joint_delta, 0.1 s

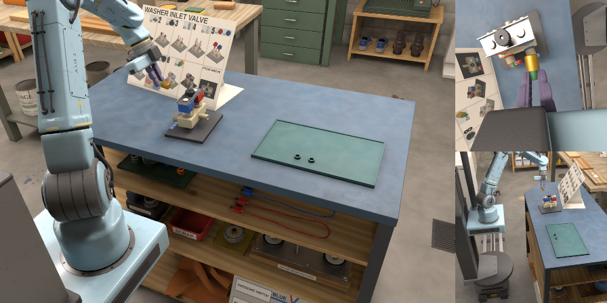R joints -37 29 -21 98 -38 77 98, 525 105 168, -3 -45 -89, -100 7 0, 10. Torso joints 463. Base. Camera -338 -541 675, 72 36 -59, 42 -90 -3

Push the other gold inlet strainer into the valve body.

R470547516502465477545490
